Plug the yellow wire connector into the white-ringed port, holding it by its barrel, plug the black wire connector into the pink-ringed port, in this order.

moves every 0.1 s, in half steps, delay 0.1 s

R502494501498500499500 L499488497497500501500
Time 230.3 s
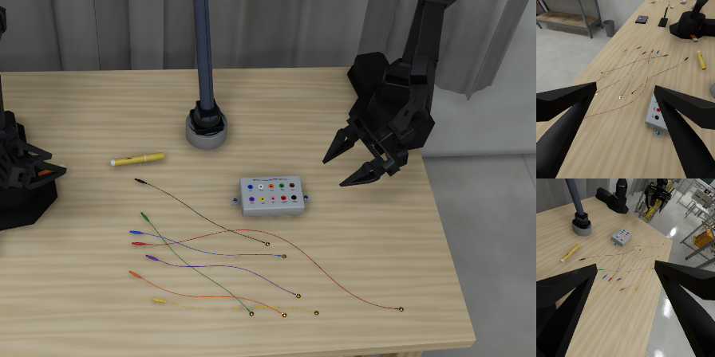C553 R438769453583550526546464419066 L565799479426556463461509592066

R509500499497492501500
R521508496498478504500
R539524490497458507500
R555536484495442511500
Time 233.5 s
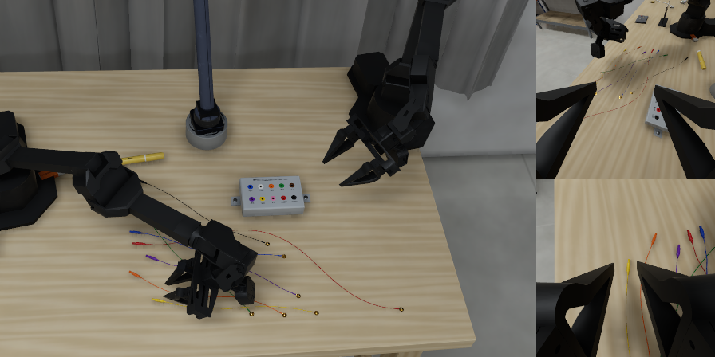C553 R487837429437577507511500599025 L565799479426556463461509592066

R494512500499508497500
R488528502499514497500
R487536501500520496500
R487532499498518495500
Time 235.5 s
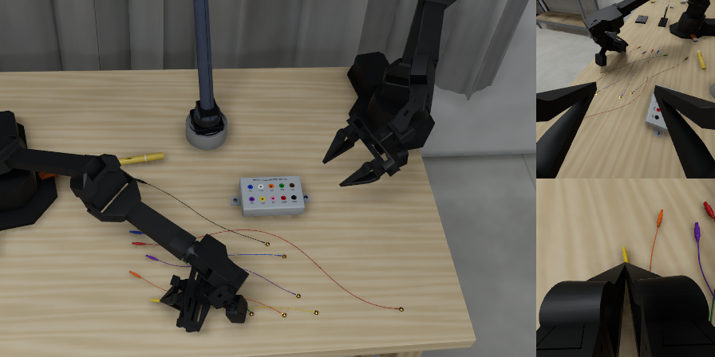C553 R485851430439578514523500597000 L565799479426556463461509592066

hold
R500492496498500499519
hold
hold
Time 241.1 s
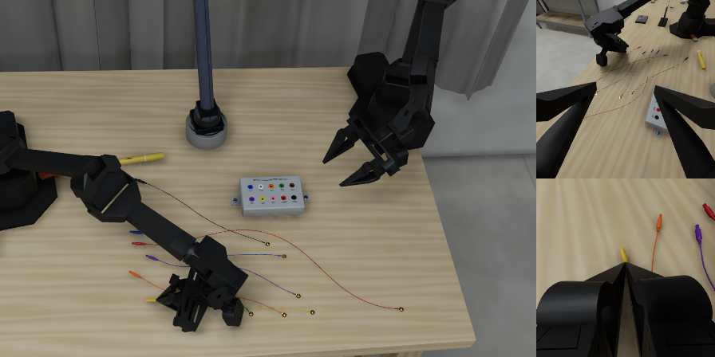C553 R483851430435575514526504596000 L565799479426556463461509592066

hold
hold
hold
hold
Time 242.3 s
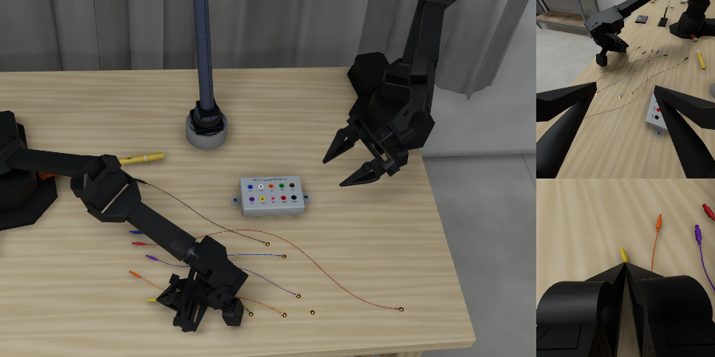C553 R483851430435575514526504596000 L565799479426556463461509592066

hold
hold
hold
hold
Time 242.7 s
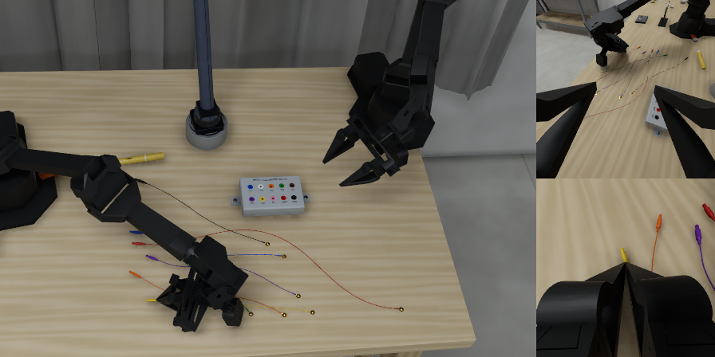C553 R483851430435575514526504596000 L565799479426556463461509592066

hold
hold
hold
hold
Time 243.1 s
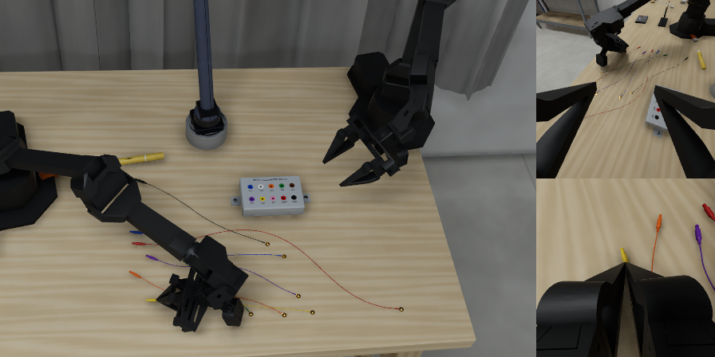C553 R483851430435575514526504596000 L565799479426556463461509592066

hold
hold
hold
hold
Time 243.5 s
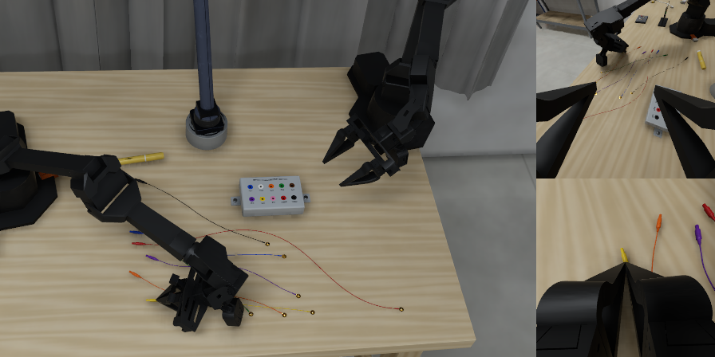C553 R483851430435575514526504596000 L565799479426556463461509592066

hold
hold
hold
hold
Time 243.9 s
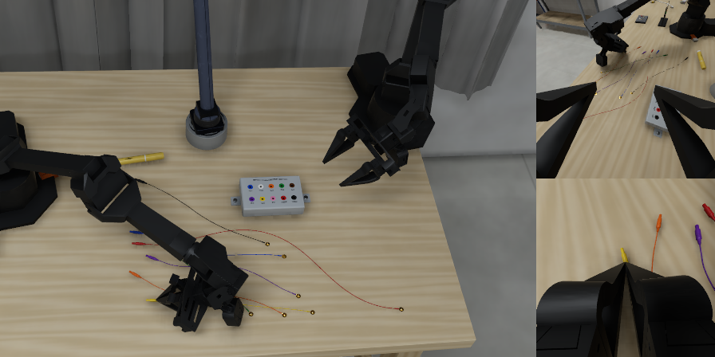C553 R483851430435575514526504596000 L565799479426556463461509592066

hold
hold
hold
hold
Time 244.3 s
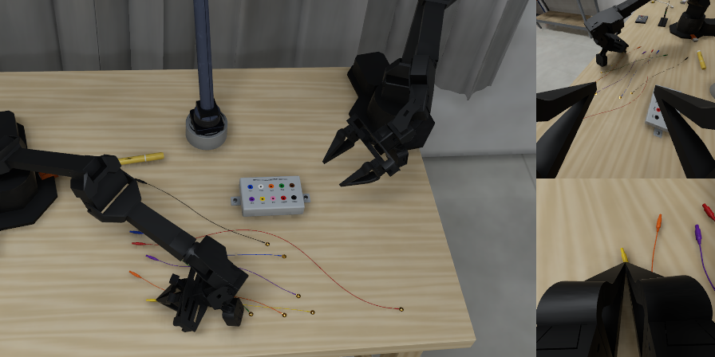C553 R483851430435575514526504596000 L565799479426556463461509592066

R510470496495500491500
R514456493494500489500
R516442492491498485500
R517428490490498483500
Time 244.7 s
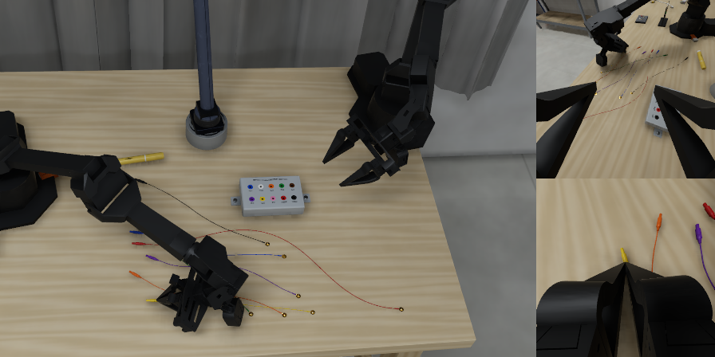C553 R483850430436576514526505596000 L565799479426556463461509592066

R515428491489494480500
R514424493487490479524
R511428494487484479500
R506452500489482485500
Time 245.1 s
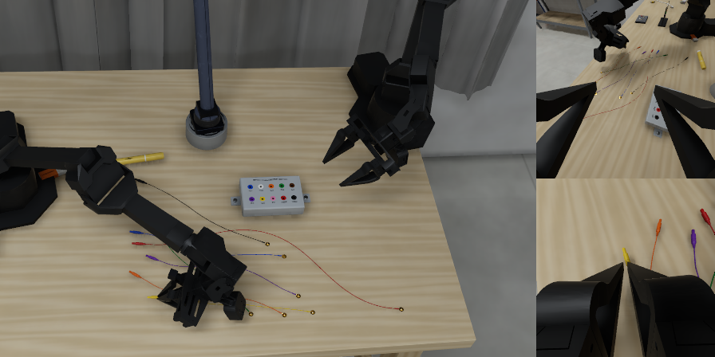C553 R484844429440580509523506597013 L565799479426556463461509592066

R503464503490480487500
R501466503490478487500
R506480496497502497496
R508482497500510500500
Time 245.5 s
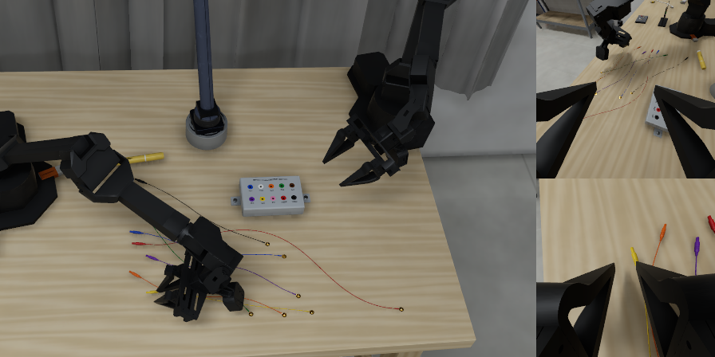C553 R483844429441581504517508598023 L565799479426556463461509592066

R509482495
hold
hold
R504488495
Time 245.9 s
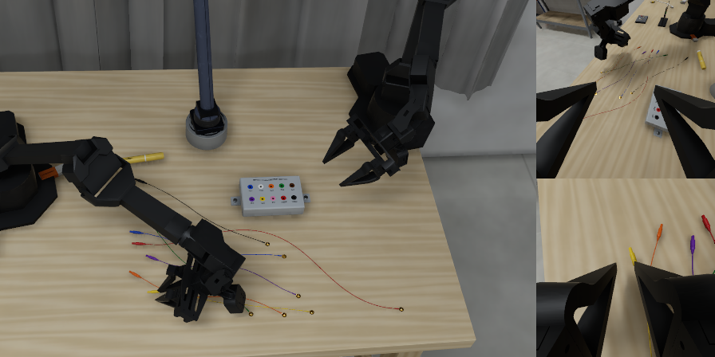C553 R483844429440580507520507598020 L565799479426556463461509592066

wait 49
R503488497497502492500
R502488496496500488500
R500486496494500478500
R501474492493500471500
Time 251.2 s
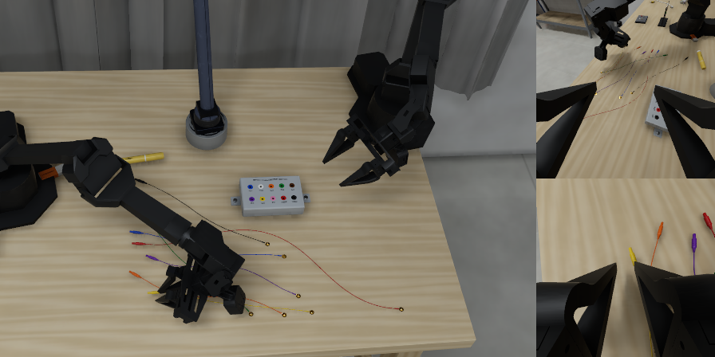C553 R483846430441580507520506598020 L565799479426556463461509592066

R502466490489500463500
R500466489489500459500
R500468489488498456500
R506482496497500497500
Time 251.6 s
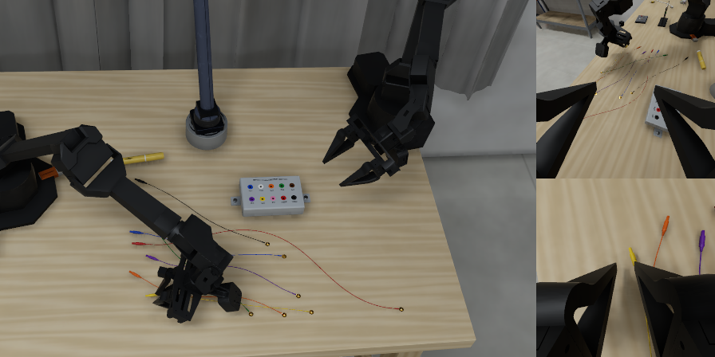C553 R482846429449586505521506598020 L565799479426556463461509592066

R510476491
hold
hold
hold
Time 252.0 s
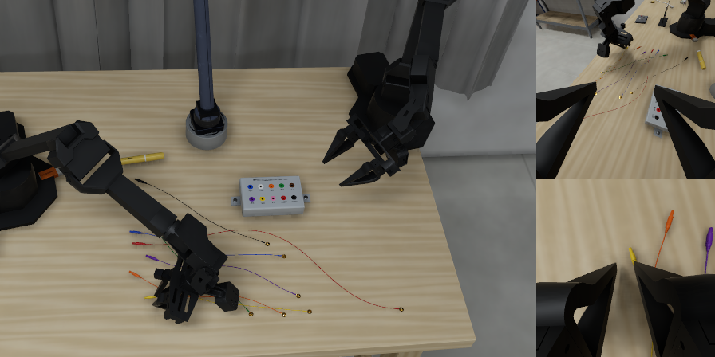C553 R482847429451587505521506598020 L565799479426556463461509592066

hold
hold
hold
hold
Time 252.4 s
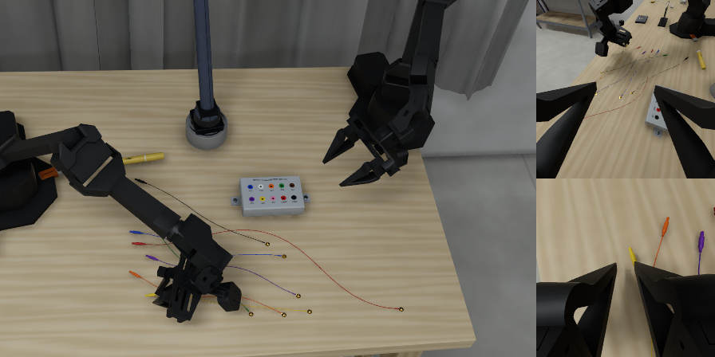C553 R482846429450586505521506598020 L565799479426556463461509592066

hold
hold
hold
hold
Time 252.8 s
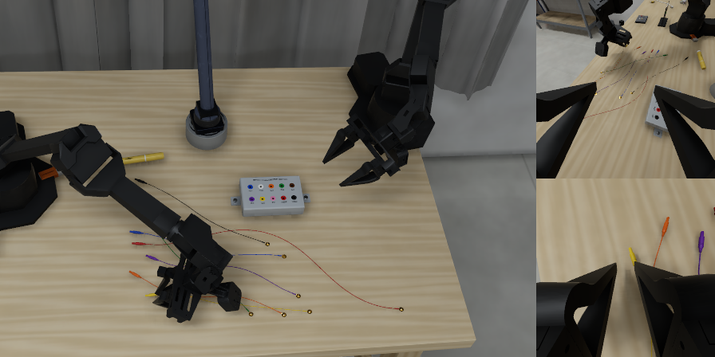C553 R482846429450586505521506598020 L565799479426556463461509592066

hold
hold
hold
hold
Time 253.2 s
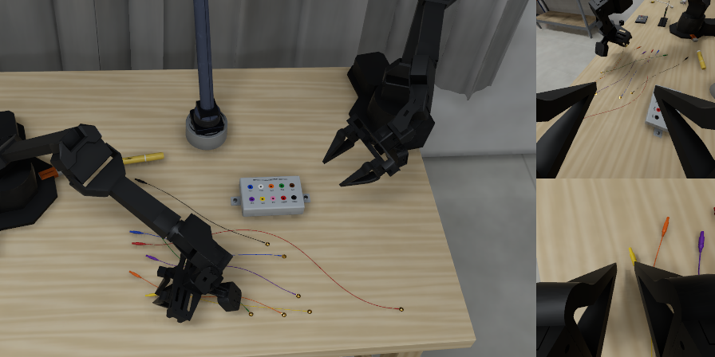C553 R482846429450586505521506598020 L565799479426556463461509592066

hold
hold
hold
hold
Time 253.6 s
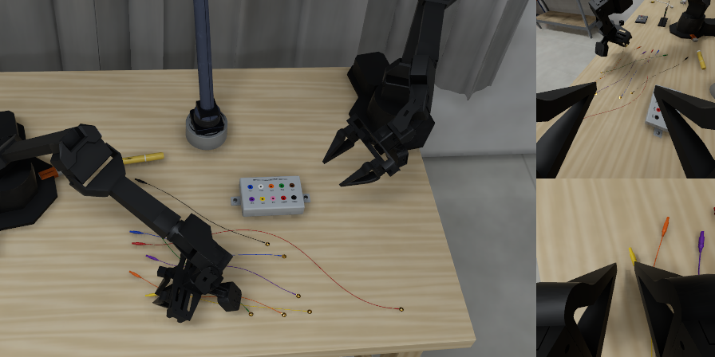C553 R482846429450586505521506598020 L565799479426556463461509592066

hold
hold
hold
hold
